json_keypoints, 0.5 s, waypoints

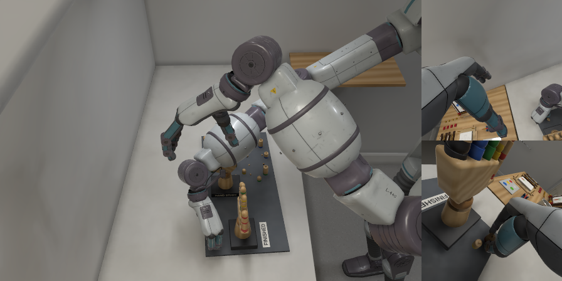R 793 119 37, 1 0 -100, -17 99 0, 9, tips 22 37 153, 23 79 155, 8 55 92. L 804 205 570, 0 0 -100, -100 0 0, 119, tips 22 14 152, 30 -130 154, 6 -130 154. Base. Camera 841 861 1215, -6 -72 -69, -99 14 -5
{"right": {"points": [792.4, 118.1, 156.6, 795.8, 104.3, 36.5, 791.0, 133.0, 36.6], "thumb": [21.6, 37.4, 153.2], "index": [23.2, 79.4, 154.8], "middle": [8.3, 54.5, 92.3]}, "left": {"points": [804.1, 204.0, 690.1, 734.9, 204.6, 569.9, 873.9, 204.4, 570.2], "thumb": [21.6, 13.6, 151.9], "index": [29.9, -129.6, 153.6], "middle": [5.8, -130.1, 154.5]}, "base": [0.0, 0.0, 0.000]}

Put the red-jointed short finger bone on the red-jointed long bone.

{"right": {"points": [792.3, 118.9, 157.2, 795.0, 109.5, 37.2, 791.7, 129.3, 37.2], "thumb": [22.4, 51.7, 150.0], "index": [24.7, 65.7, 151.5], "middle": [8.8, 53.6, 89.0]}, "left": {"points": [804.0, 204.1, 689.9, 734.8, 204.7, 569.8, 873.8, 204.4, 570.1]}, "base": [-0.1, 0.0, 0.000]}
